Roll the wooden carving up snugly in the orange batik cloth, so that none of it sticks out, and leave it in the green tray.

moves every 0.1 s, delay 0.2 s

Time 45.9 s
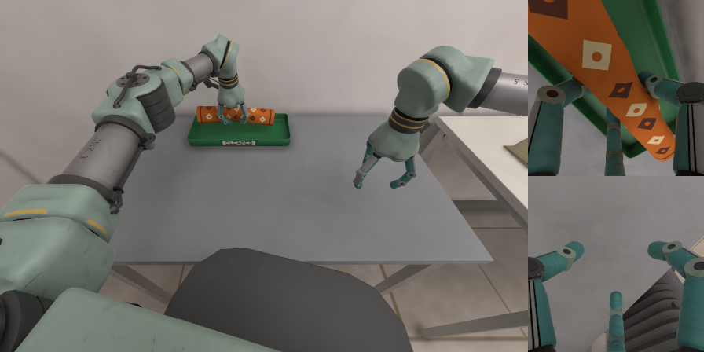C549 R569592336500600500501500400081t500452647i542524647m459524647e618528285 L475605417501598522499478598042t500536648i521485646m480485646e445546339

Lm499503500
hold
L500498497
hold
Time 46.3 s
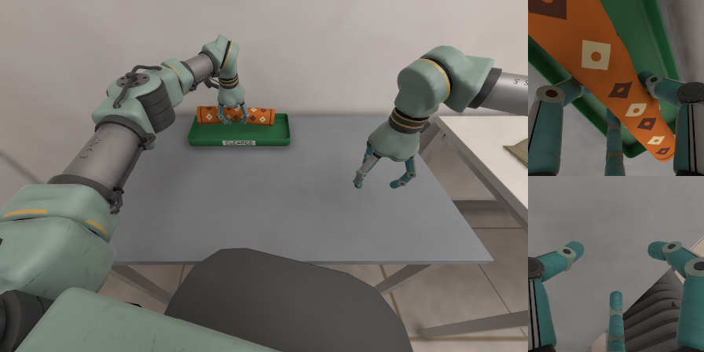C549 R569592336500600500501500400081t500452647i542524647m459524647e618528285 L475605417500598522499478597042t500536647i521484646m479485646e445546339

hold
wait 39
L500503498
L500508499
L500517500
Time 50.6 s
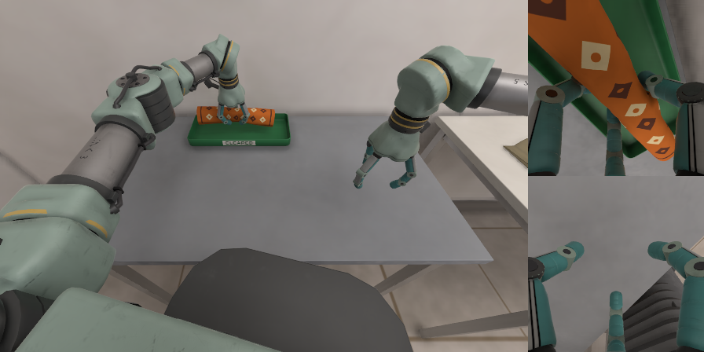C549 R569592336500600500501500400081t500452647i542524647m459524647e618528285 L475605417500598522499478598043t500536647i521484646m479485647e445546339

L500521501501500501500
L500522500
L500519496t500495499i500503500m500504500
L500514492t500494499m501504499
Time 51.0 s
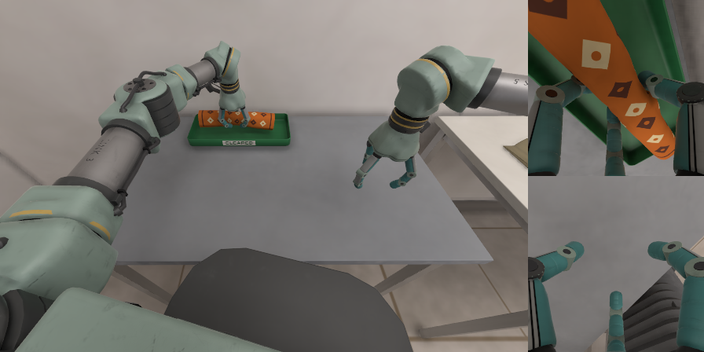C549 R569592336500600500501500400081t500452647i542524647m459524647e618528285 L475610417500598522499478598043t500536647i522484646m479485647e447549339

L500511488t500495499
L499507489t500496499i501503500m499503500
L499504491
L500501494
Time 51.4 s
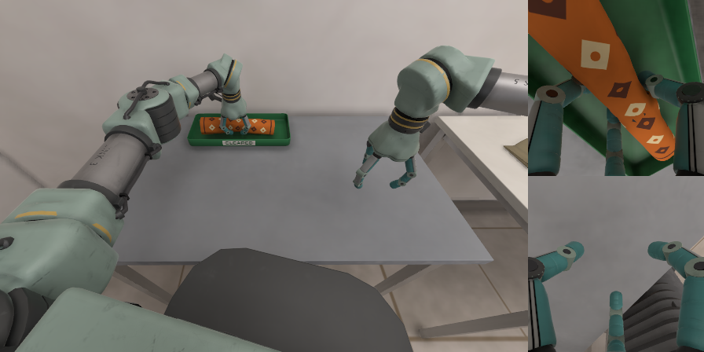C549 R569592336500600500501500400081t500452647i542524647m459524647e618528285 L475617416499597523499477597043t500536647i522484647m479485647e445553338

hold
L500498497
hold
hold
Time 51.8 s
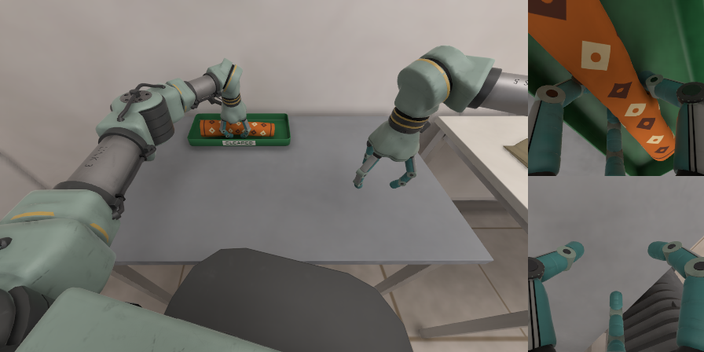C549 R569592336500600500501500400081t500452647i542524647m459524647e618528285 L475619414500597523499477597043t500536647i522485647m479485647e442554338

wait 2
L500498498t500497499i502502500m498502499
Lt500503499i509497500m491498500
Lt500512499i519492500m481492500
Lt500515500i521490500m478490500
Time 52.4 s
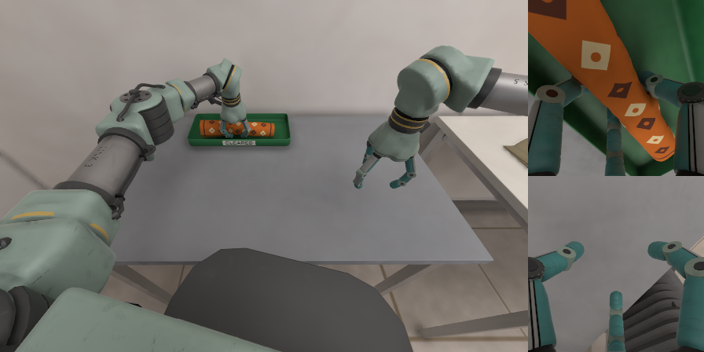C549 R569592336500600500501500400081t500452647i542524647m459524647e618528285 L475619414500597523499477597044t500536647i522485647m478484647e442554338

Lt500513500i516492500
Lt500506500
hold
hold
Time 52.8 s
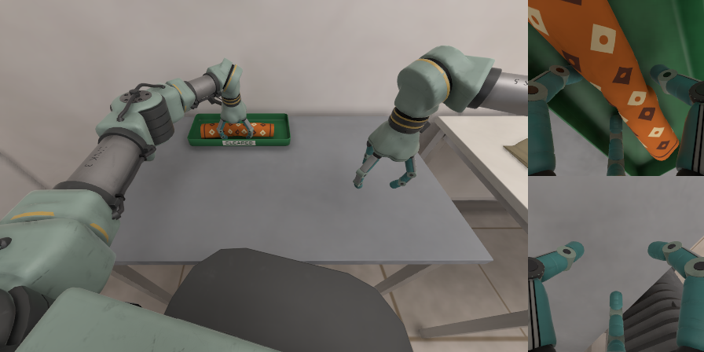C549 R569592336500600500501500400081t500452647i542524647m459524647e618528285 L475618414500597523499477597085t500552647i543475647m457475647e442554338

L500497497
L500493496
L499485495
L499476493
L498467491
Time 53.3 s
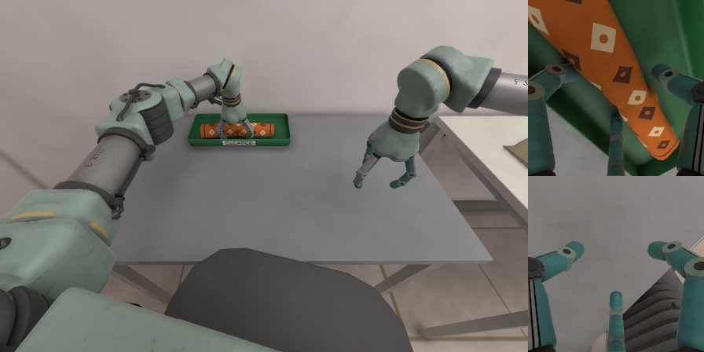C549 R569592336500600500501500400081t500452647i542524647m459524647e618528285 L476618414500597523499477597088t500552647i545474647m455474647e442553338

L496463488499500500500
L491462483
L481466475497500500500e471483495
L470469467496500500500e458485490
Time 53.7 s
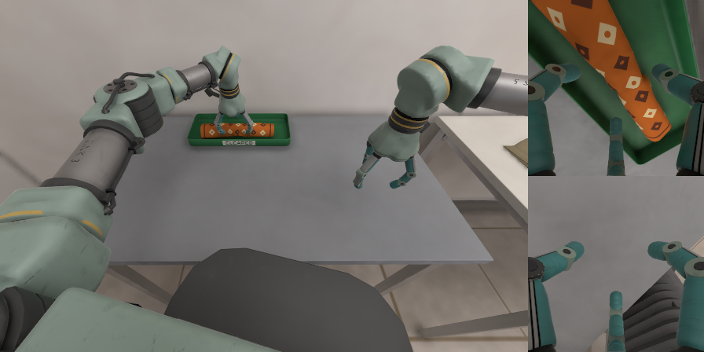C549 R569592336500600500501500400081t500452647i542524647m459524647e618528285 L475609412500597523499477597088t500553647i545474647m455474647e437548338

L459473459495500500500e448487485
L451475454494500500500
L447476451494500500500
L447477451493500500500
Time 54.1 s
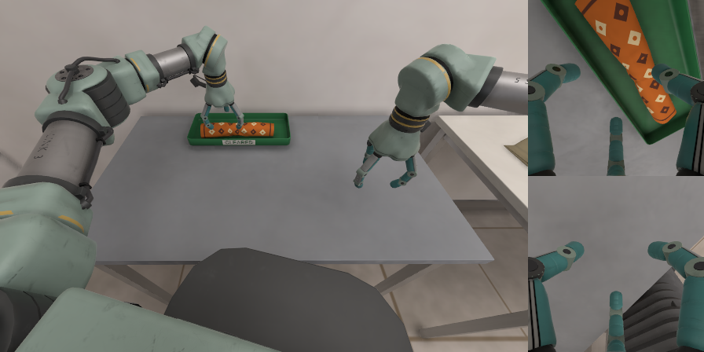C549 R569592336500600500501500400081t500452647i542524647m459524647e618528285 L466597402499598520499480598088t500553647i545474647m455474647e423541335

L449478452493500500500
L455480457494500500500
L465484466495500500500
L477489477
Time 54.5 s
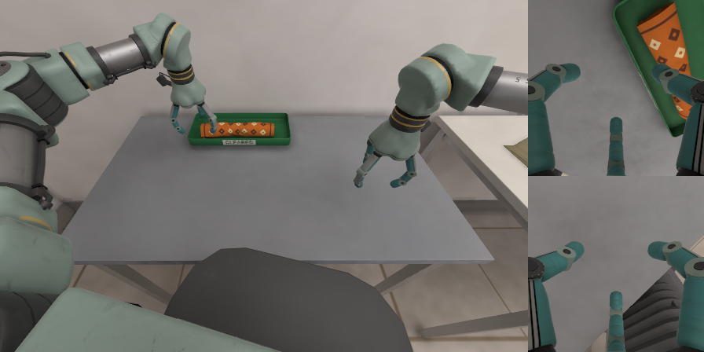C549 R570592336500600500501500400081t500452647i542524647m459524647e618528285 L449589386500599513499487599088t500553647i546474647m455474647e402536325

L489494487
L496497495499500500500
hold
hold
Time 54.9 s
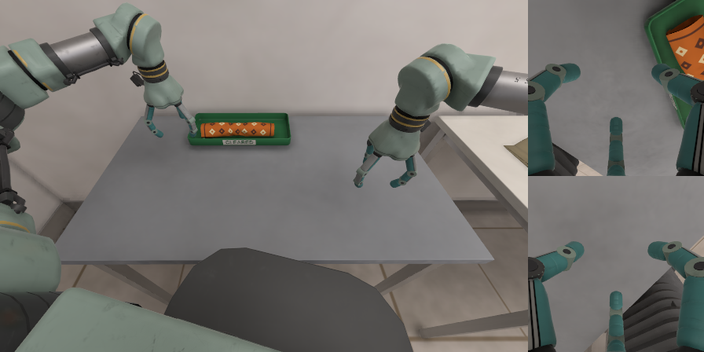C549 R570592336500600500501500400081t500452647i542524647m459524647e619528285 L439585377500600509499491600088t500553647i546474647m455474647e393534318

hold
L501498498
hold
hold
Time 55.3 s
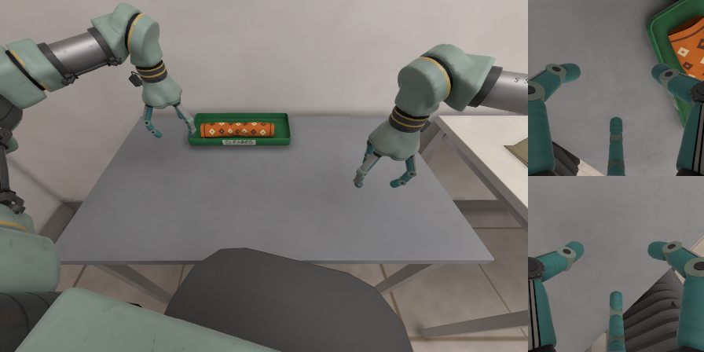C549 R570592336500600500501500400081t500452647i542524647m459524647e618528285 L438585376500600509499491600088t500553647i546474647m455474647e393534318

hold
hold
hold
hold
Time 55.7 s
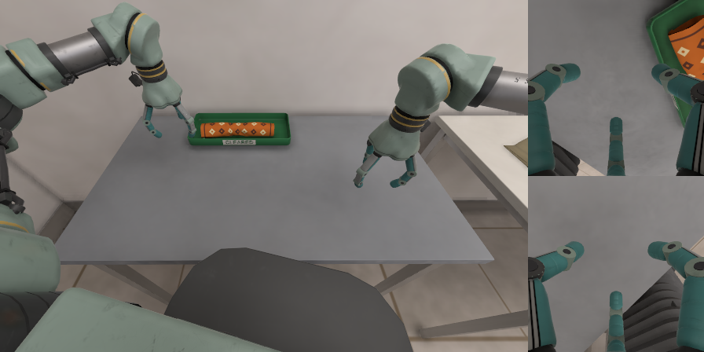C549 R570592336500600500501500400081t500452647i542524647m459524647e618528285 L438585376500600509499491600088t500553647i546474647m455474647e393534318

hold
hold
hold
hold
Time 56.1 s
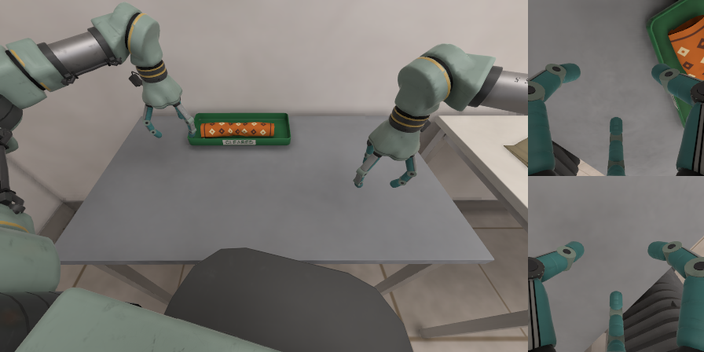C549 R570592336500600500501500400081t500452647i542524647m459524647e618528285 L438585376500600509499491600088t500553647i546474647m455474647e393534318

done
